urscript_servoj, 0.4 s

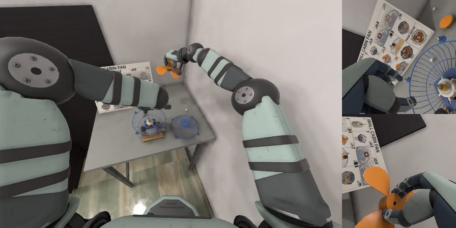R joints 119 -2 32 40 -6 -26 -48, 745 23 325, 47 16 -86, 52 74 43, 28, tips 14 17 105, 20 57 105, 6 59 105, -9 36 47. L joints 141 0 42 106 68 -5 20, 521 153 194, 0 26 -97, -91 -41 -11, 23, tips 13 -15 104, 13 -64 105, 5 -36 62, -8 -34 55. Torso joints 689. Base. Camera 134 1 620, 66 1 -75, 2 -100 0
servoj([2.0796, -0.0317, 0.5628, 0.6954, -0.1077, -0.4467, -0.8415]) # right
rq_move(166) # right
set_thumb([0.014, 0.017, 0.105]) # right
set_index([0.020, 0.057, 0.105]) # right
set_middle([0.006, 0.059, 0.105]) # right
set_ring([-0.009, 0.036, 0.047]) # right
servoj([2.4524, 0.0066, 0.7336, 1.8533, 1.1785, -0.0922, 0.3492]) # left
rq_move(183) # left
set_thumb([0.013, -0.015, 0.104]) # left
set_index([0.013, -0.064, 0.105]) # left
set_middle([0.005, -0.036, 0.062]) # left
set_ring([-0.008, -0.034, 0.055]) # left
set_torso([0.689])
set_base([0.000, 0.000, 0.0000])

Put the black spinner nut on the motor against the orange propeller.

servoj([2.0785, -0.0328, 0.5630, 0.6920, -0.1075, -0.4484, -0.8414]) # right
rq_move(215) # right
set_thumb([0.015, 0.030, 0.102]) # right
set_index([0.019, 0.051, 0.104]) # right
set_middle([0.005, 0.053, 0.103]) # right
set_ring([-0.009, 0.037, 0.047]) # right
servoj([2.4033, -0.1636, 0.6928, 1.8652, 1.1880, -0.2179, 0.3938]) # left
rq_move(180) # left
set_ring([-0.008, -0.034, 0.056]) # left
set_base([0.000, 0.000, -0.0004])
